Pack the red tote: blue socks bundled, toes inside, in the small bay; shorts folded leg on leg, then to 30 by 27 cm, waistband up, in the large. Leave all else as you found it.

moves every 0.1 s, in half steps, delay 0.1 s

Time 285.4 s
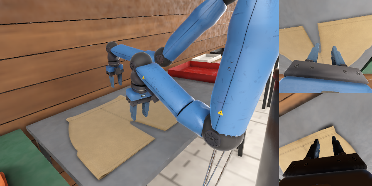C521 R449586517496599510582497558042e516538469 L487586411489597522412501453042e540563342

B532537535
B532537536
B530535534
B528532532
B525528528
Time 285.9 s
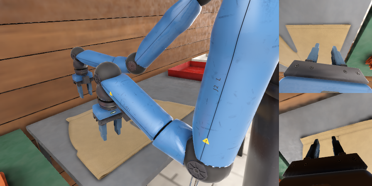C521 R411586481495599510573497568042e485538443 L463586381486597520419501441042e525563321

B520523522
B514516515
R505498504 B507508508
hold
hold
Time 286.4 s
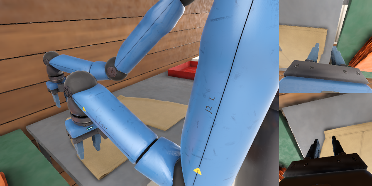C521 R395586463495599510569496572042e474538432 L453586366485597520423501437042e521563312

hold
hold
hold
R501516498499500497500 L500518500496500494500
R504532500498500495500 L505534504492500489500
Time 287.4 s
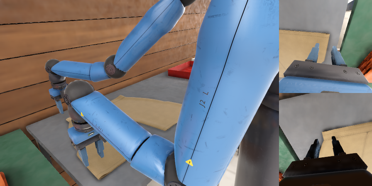C521 R397597464502600507569494572042e471535434 L455597369499600509423505437042e516562317

R504536500498502495500 L504536506493502488500
R502528501 L503530504495500493500
R502520501 L499522502
R502520501 L500522500
R500522500 L503522499
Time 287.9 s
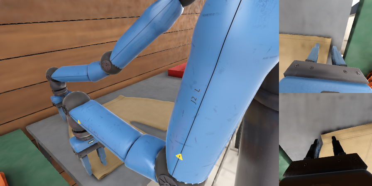C521 R398606464505600505569493572042e469532435 L455606370506600504423507437042e514562318

R498520499 L501520498
R501518498 L500518500
L500510500
R500502500500498500491 L500502500500500500491
R501500503 L504500502
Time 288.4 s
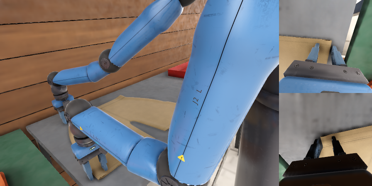C521 R398610464505600505569492572042e468530435 L456610369506600504423507437042e515562318

R505500504500500500483 L505500504500500500483
R505500507 L506500505
R505500504499500502490 L506500505500500500490
R505500504 L506500505
R506502505500500500492 L506500505500500500492
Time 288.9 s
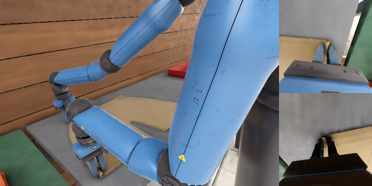C521 R399610465504600505569493572015e469532436 L457610370506600504423507437016e515562318

R505500507500500500492 L506502505500500500492
R506502505 L505502503500500500503
R503502504
L502502501
hold
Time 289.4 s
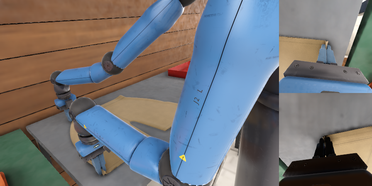C521 R400610466504600505569493572009e470533436 L458610371505600504423507437005e516562318

R502502501500500500495 L500502500500500500495
hold
hold
hold
hold
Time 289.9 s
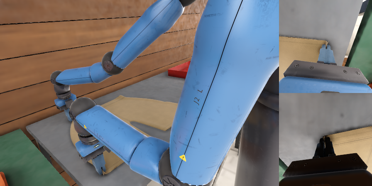C521 R400610466504600505569493572008e470533436 L458610371505600505423507437003e516562318

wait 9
R501486503502500501500 L502478501506500505500
R503470504501500503500 L503454504513498511500
R504462502500500504500 L504444502514496513500
R504460502502500505500 L505444503513496515500
R507462503502500505500 L508446506511498514500
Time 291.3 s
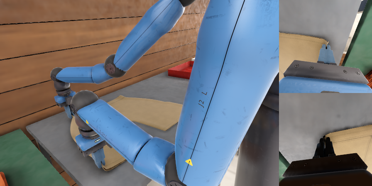C521 R401604467502600506569494572008e474537435 L459601372497599513423506436003e520563314

R510462507499500506500 L510444511511498514500
R508464511499500506500 L511444514511498514500
R508466511499500506500 L511444514511498514500
R509464509499500506500 L512444512511498514500
R511464510500500504500 L514444513510498516500
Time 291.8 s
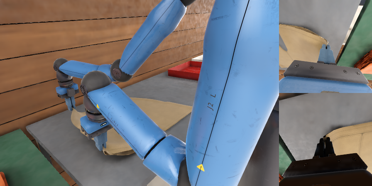C521 R403594469496600506569499572008e479542435 L461585375483596523424503435003e524564312

R515466514502500505500 L517446519508498515500
R518466518501500507500 L521450526507498517500
R520468518500500509500 L525450527507496517500
R519468520501500507500 L526450528506496516500
R519468520501500507500 L526450528506498516500
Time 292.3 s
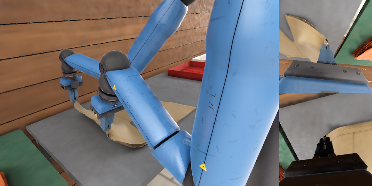C521 R407584473489599507569503572008e484545436 L467571381468590530426496433003e526564312

R518470518501500507500 L524454525506498516500
R511482510 L515472514505498509500
hold
hold
hold
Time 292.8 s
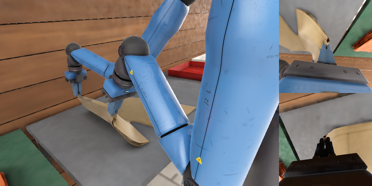C521 R410579476485599507569505572008e486546437 L471563386460586532428492431003e526564314

hold
hold
hold
hold
R502498501
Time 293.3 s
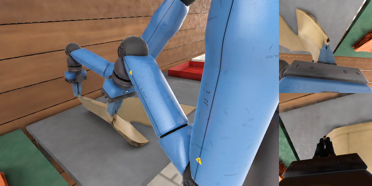C521 R410579476485599507569505572008e486546437 L471563386460586532428492432003e526564314

L502498501
hold
hold
L501498498
hold
R500498500499500506500
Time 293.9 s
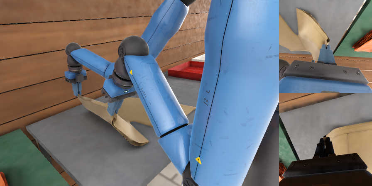C521 R411579476485599507569505572008e487546437 L471563386460586532427492432003e526564314

R501498503494498517500
R505498504492498525500
R506496505491498529500
R505496504493498523500
hold
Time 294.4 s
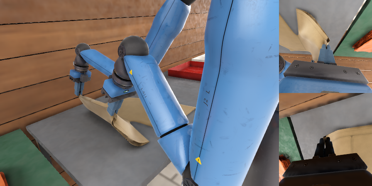C521 R411579477466594501565523572008e495551437 L471563386460586532427492432003e526564314

hold
hold
hold
hold
B499498500
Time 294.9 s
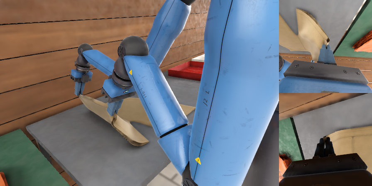C521 R411579477465594501565524572008e495551437 L471563386460586532427492432003e526564314

B495495500
B490489500
B484483500
L505498504499500502500 B480477500
B476473500
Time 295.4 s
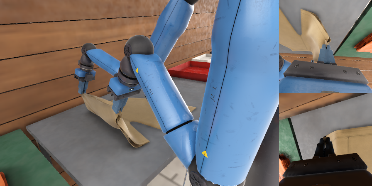C521 R418579484465594501565523572008e502551444 L477563392460586532427492432003e533564321

B473469500
B470467500
B469466500
B470467500
B471467500
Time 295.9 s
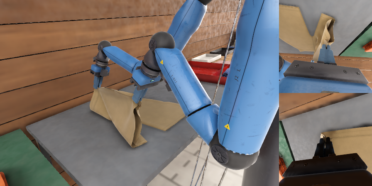C521 R435579502465594501565524572008e518551461 L495563410460586532428492432003e549564338

B473469500
B475472500
B479477500
B484482500
B489488500
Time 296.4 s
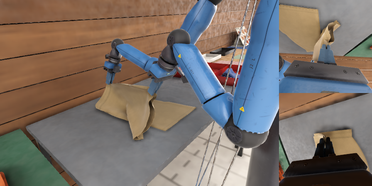C521 R448579516465594501565524572008e531551475 L508563425460586532428491432003e562564352

L498500495 B494494501
hold
hold
hold
hold
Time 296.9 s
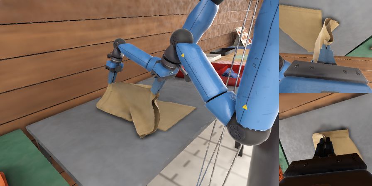C521 R449579516465594501565523572008e533551476 L509563425460586532428492431003e564564353

hold
hold
R499498497
L497500496
R496500494 L496500494 B499498499
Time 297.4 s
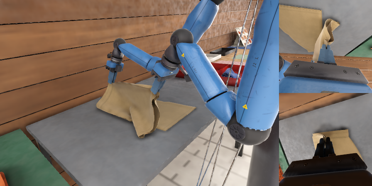C521 R449579516465594501565524572008e533551476 L509563425460586532428492431003e564564353

R495500493 L497500492 B498497499
R493500492 L496498494 B497496499
R492498489 L495498491500498500500 B497496498
R491498487500498500500 L494498486 B497495498
R488500483 L490498484 B496494498
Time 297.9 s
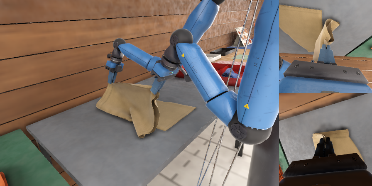C521 R449579517465594501565524572008e534551478 L509563425460586532428492431003e566564354

R485500480 L489500481 B495493497
R485500480 L489500481499498502500 B495493496
R484498479500498500500 L489500481 B495492496
R481498475 L488498479500498500500 B494491496
R479498474499498502500 L486498478 B493491496
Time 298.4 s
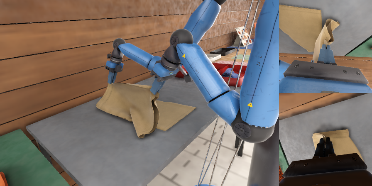C521 R449579517466594501565523572008e535551481 L509563425460586532428492432003e569564357

R478500472 L485498475500498500500 B493490496
R477498469500498500500 L484500473 B493489496
R477498469 L483500472499498502500 B493489495
R475500468500498500500 L481500471499496502500 B492489495
R474500466 L483498470 B492488495
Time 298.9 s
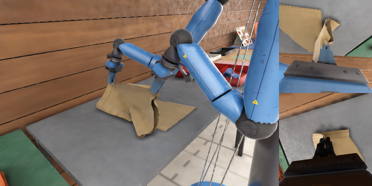C521 R448579516465594500565524572008e538549485 L508563425460586532428492431003e573564360

R475498464502498501500 L482498469500498500500 B491487495
R475498464502496501500 L482498469500498500500 B491487494
R473498465 L481500466500496500500 B491487494
R472498462499498502500 L481500466 B491487494
R471500459 L479500465 B490486495
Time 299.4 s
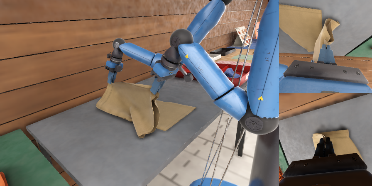C521 R448579516465594501565523573008e540548489 L509563425460586532428492431003e579564366

R470500461500498500500 L479498465500496500500 B490486494
R470498461500496500500 L479498465 B491486494
R472498462 L479498465 B491486494
R471498459500498500500 L479500465499498502500 B490486494
R471500459500496500500 L479500465499496502500 B490486494
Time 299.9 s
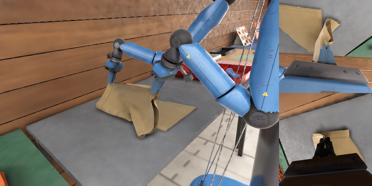C521 R448579516465594501565523573008e543545495 L509563425460586533427492432003e584564373

R472498462 L479498465 B491486494
R472498462 L479498465498496499500 B491486494
R472500462500498500500 L479500465 B490487494
R472498462 L480500468500498500500 B490487495
R475498464499498502500 L483498467 B491487495
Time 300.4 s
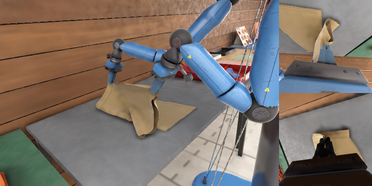C521 R448579516465594501565523573008e545541499 L509564425460586532428492431003e588564380

R475498464499496502500 L483498467500496500500 B492487494
R474498466 L481500471 B492488494
R474500467500498500500 L481500471 B492488495
R477500469 L483500472499498502500 B492489496
R479498470500498500500 L484498473 B493489496
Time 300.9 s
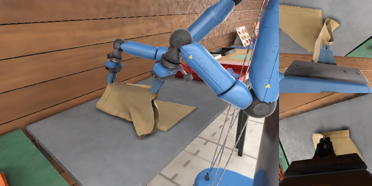C521 R448579516465594500564524573008e546537503 L509563425460586532428492431003e590564387

R481498471 L488498474500498500500 B493490495
R480496473502498501500 L487498476500498500500 B493491496
R481500475 L486500478 B494492496
R482498478500498500500 L488500479500498500500 B495492496
R484500479 L489500481 B495492497
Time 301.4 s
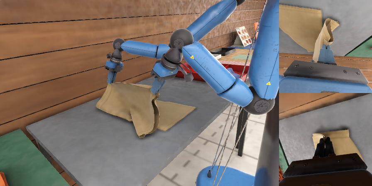C521 R448579517465594501564523573008e547532506 L509563425460586532428492431003e592564392

R486500482 L490498484500498500500 B495493498
R490498484 L492498485 B496494497
R492498485 L493498488 B496495497
R491498487 L493500488 B497495498
R492498489500498500500 L495500491 B498496499
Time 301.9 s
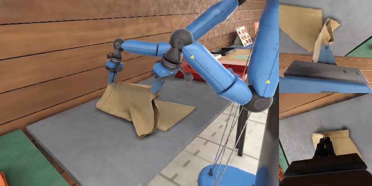C521 R448579517465594501565523572008e548529508 L509563426460586532428492431003e593564395

R493498492 L496498494500498500500 B498497499
L495498496
R499500497
hold
L501500498
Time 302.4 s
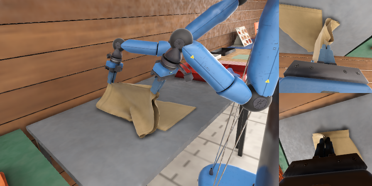C521 R448579516466594500564523573008e548528508 L509563426460586532428492431003e593564396

hold
hold
hold
hold
hold
hold
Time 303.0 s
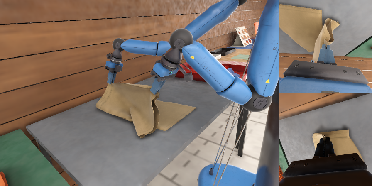C521 R448579516465594500564523573008e548528508 L509563425460586532428492431003e593564396

L503496504
R503498499 L512478521503498504500
R503494499 L522458542505496507500
R503494499500502500500 L527450551506494510500
R504494502 L529454551505494507500
R504496502 L538478554504496500500
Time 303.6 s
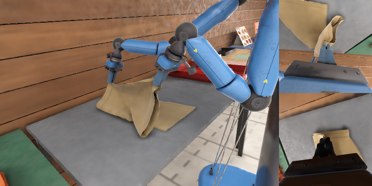C521 R448578516465594501565523572008e548529508 L514555434454582533431491428003e593564398

R503498504 L548504557503498495500
R503500504 L555516557502498492500
R505500504 L555516556501498489500
R510508507 L559520553499498488500
R512514512 L562526552498498490500
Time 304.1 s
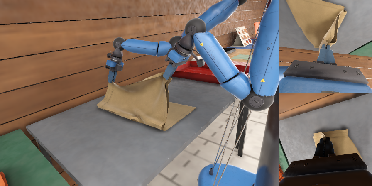C521 R449578517465594501565523572008e549530508 L527556450458585533433496426003e597564398

R513518515499500502500 L564528551498498490500
R515518514 L562528547498496490500
R514520513 L551536538496496489500
R512520512 L537544529494498488500
R512522512 L528546525493498488500
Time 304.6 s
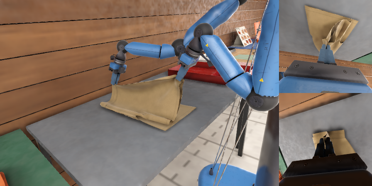C521 R453583521465594500565524572008e553534510 L543566462465589528435499424003e600564396

R511522514 L529546523492498489500
R509522513 L531546524492498489500
R512524512 L529548523492498489500
R513526511 L525554523489498486500
R510530511498500499500 L521562521488496483500
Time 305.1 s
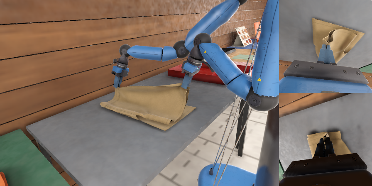C521 R456590524465594500565524572008e556537511 L550579468474595519437499422003e599564398

R510532511 L521566521486496482500
R510532511499500497500 L519564520485498484500
R507528508 L515554516486498487500
R505524504498500499500 L511544510490498489500
R505522504498500499500 L508538506492498489500
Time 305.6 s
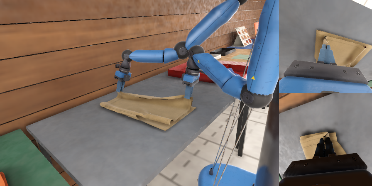C521 R458598527466594499565524572008e557537513 L555596473488599506439497421003e597564403

R504520506 L506534505494498490500
R503512504 L503520504496498494500
R502502501498500499500
hold
hold
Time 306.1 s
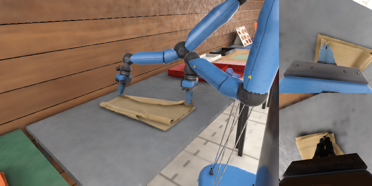C521 R459602528467594498565524572008e556537513 L556602474494600502440498420003e596564405

R500500500
hold
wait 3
R498500499 L500500500
hold
hold
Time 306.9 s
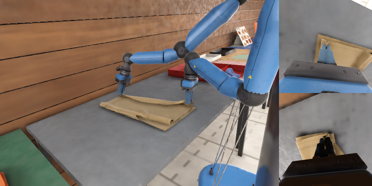C521 R459602528467595498565524572008e556537513 L556602474494600502440497420003e596564405

hold
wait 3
R494486490502500501500 L487478485504500506500
R485474481503500504500 L474456472510502511500
R482470478505502504500 L469448467512504512500
R480470477 L470450466511502514500
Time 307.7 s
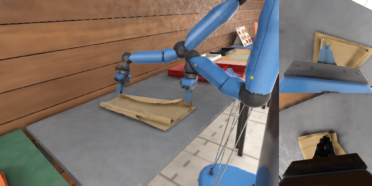C521 R457599526466594499565524572008e555536512 L552596471489599507439498421003e597564401

R478470476500500504500 L465450463511502514500
R476470475499500506500 L458450462509504513500
R477470474499500506500 L456450461508504515500
R475468474499500506500 L457450460508504515500
R475466473499500506500 L457448460508504515500
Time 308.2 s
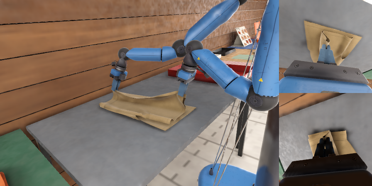C521 R451590519462592500564527572008e552533509 L542582460476596517437498423003e600564396

R475466473499500506500 L456448459510504516500
R475468473 L457450460510504516500
R474468472499498506500 L457450460508504515500
R473468469498498508500 L452452457506504514500
R469466467500500509500 L449454453505504513500
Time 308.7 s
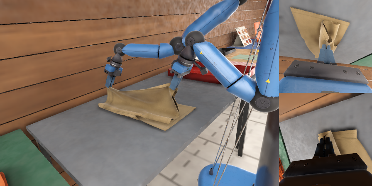C521 R444582511457590499562531572008e548529505 L529568449464589527434496425003e600564395

R465464466500500509500 L447454452504502515500
R466464464500500509500 L447454452504502515500
R466462464500500509500 L447454452504502515500
R469466467500500509500 L450456456502502514500
R481478480 L469474472
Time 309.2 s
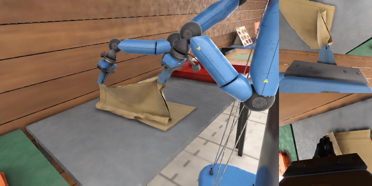C521 R434572501449586499559536572008e543522501 L515555436454583532432490427003e593564397

L491492491501500503500
hold
hold
hold
hold
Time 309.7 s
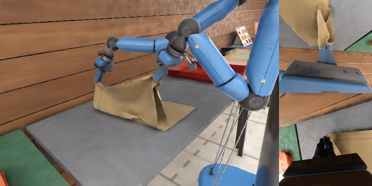C521 R433570500448586499559536572008e543521500 L512553434452581533432489427003e592564397

hold
hold
hold
hold
hold
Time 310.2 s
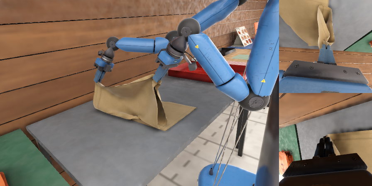C521 R433570500448586499559536572008e543521500 L512553434452581533432489427003e592564397

hold
hold
hold
hold
hold
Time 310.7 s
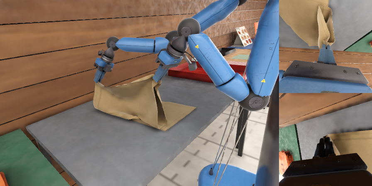C521 R433570500448586499559536572008e543521500 L512553434452581533432489427003e592564397

hold
hold
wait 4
R509510509497500501500 L517516515494498499500
R519522520496500500500 L535532528488496497500
R523528526493498501500 L542538533487494498500
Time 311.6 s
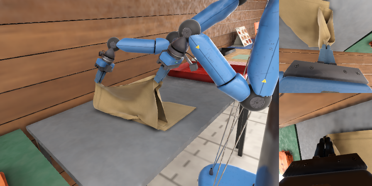C521 R434573502448586498559537571008e545525502 L516557437453583528433487427003e595564397

R521524526 L542538533487494498500
R522524524495498502500 L542538533487494496500
R521526521496498500500 L540538532487494494500
R521528521496498500500 L538540532488494497500
R520526523496500500500 L538538532488494497500
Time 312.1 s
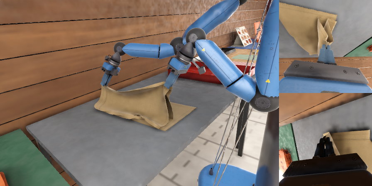C521 R440580508448585493557542571008e551532506 L527568446454587515438480425003e602564394

R520526523494500499500 L536538531490494493500
R520524523494498499500 L534538530493496488500
R520526523 L533538529494496486500
R519526520496498498500 L531538528494496486500
R519526520495498497500 L531538528493496488500
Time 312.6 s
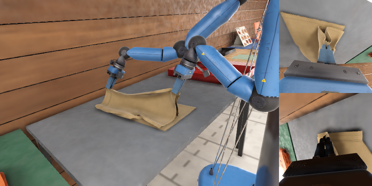C521 R446587514449585488557544569008e555536510 L536579454462592505439479423003e600564396

R519526520495500497500 L533538529493496488500
R519526520496500498500 L533538529493496488500
R519526520496498498500 L531538528495496487500
R518522518496498498500 L527534526498496486500
R516518517496500498500 L525530523498498486500
